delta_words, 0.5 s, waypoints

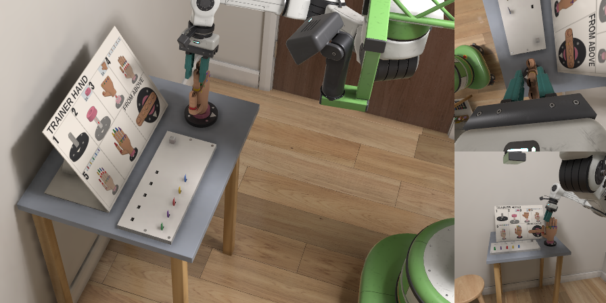R -49 1436 1498, -10 95 -29, -95 0 32, 30. Base. Camera 1641, 2 76 65, 100 -3 0

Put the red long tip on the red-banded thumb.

R up 40 near 20 tipaway 0 close 16 B500500500
